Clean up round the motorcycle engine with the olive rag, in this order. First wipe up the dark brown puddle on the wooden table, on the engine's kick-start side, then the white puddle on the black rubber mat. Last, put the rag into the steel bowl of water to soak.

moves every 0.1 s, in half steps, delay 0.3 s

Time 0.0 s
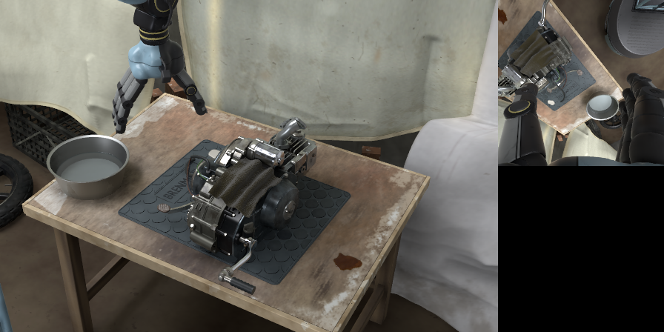C536 R454715595500600499403500474152t500408676i530590678m500590678r470590678e381592524

hold
R510506500500504500500t500503500i500497500m500497500r500497500
R524514501500512500500t500507500i500493500m500493500r500493500
R536520503500518500500t500510500i500490500m500490500r500490500
R540522503500520500500t500510500i500489500m500489500r500489500
R540522503500520500500t500509499i500490499m500490499r500490499
R540522503500518500500t500508499i500490499m500490499r500490499
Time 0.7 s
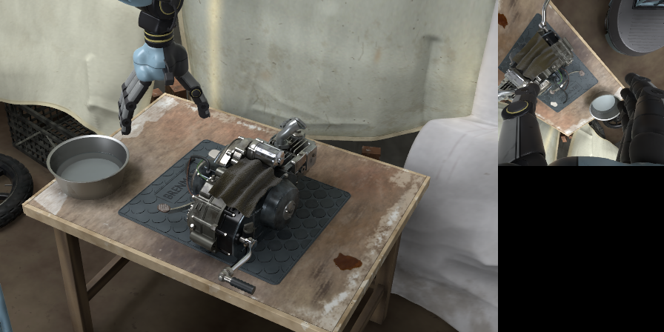C536 R459718596500600499402500481145t500414677i530583679m500583679r470583679e385594525

R539522502501518498500t500507500i500490500m500490500r500490500
R540520503501520498500t500506500i500489500m500489500r500489500
R540522503501520498500t500507500i500489500m500489500r500489500
R540522503500520500500t500508500i500488500m500488500r500488500
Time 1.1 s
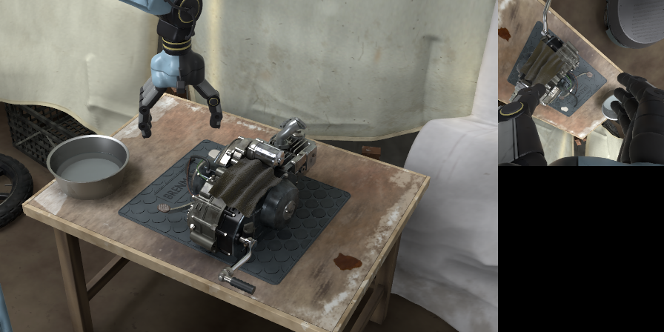C536 R466722596499600499400499494125t500423676i530571678m500571678r470571678e391596527

R539522502500520500500t500509499i500488500m500488500r500488500
R540522503501520498500t500509499i500495500m500495500r500495500
R539522502501518498500t500509500i500495500m500495500r500495500
R538522504500518500500t500510500i500497500m500497500r500497500
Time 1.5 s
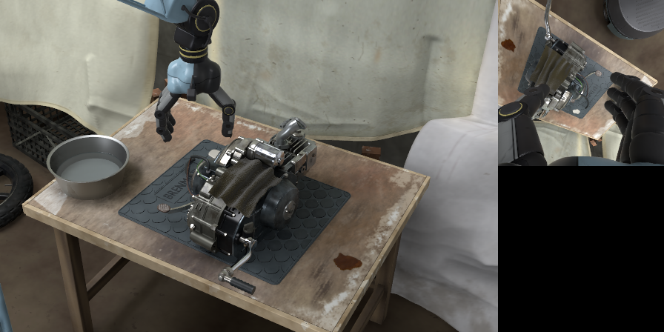C536 R476727597499600499401499510101t500432676i530556678m500556678r470556678e400601531

R540522503498520499500t500506500i500499500m500499500r500499500
R540522503500520497500t500505500i500496500m500496500r500496500
R539520502501518498500t500499500i500499500m500499500r500499500
R539522502500518500500t500502500
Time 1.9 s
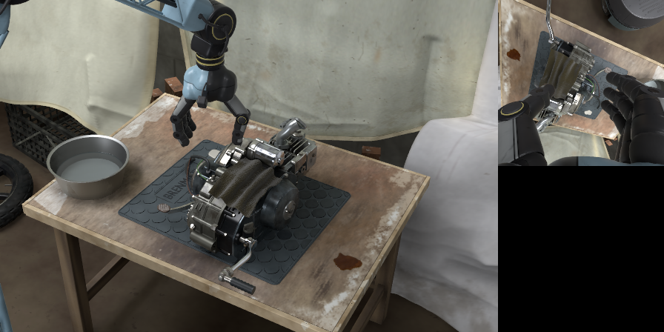C536 R484732597499600499403499524087t500442676i530552678m500552678r470552678e406606535

R540522503500520500500t500503500i500499500m500499500r500499500
R539522505501520498500t500511500i500495500m500495500r500495500
R540520503501520498500t500501500i500501500m500501500r500501500
R539522502501518498500t500502500i500501500m500501500r500501500
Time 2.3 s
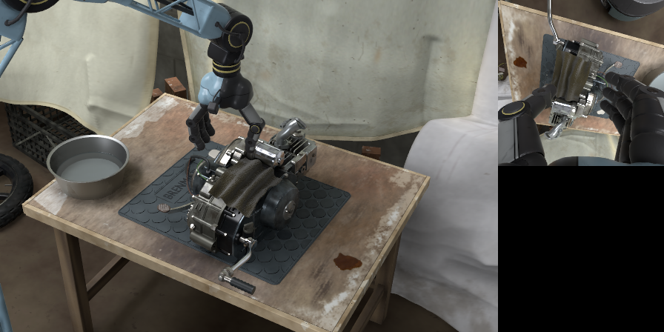C536 R493736598499600499407499538083t500444676i530550678m500550678r470550678e413611538

R540522503501518498500t500498500
R542522502500520500500
R536520503500518500500
R532518502500516497500
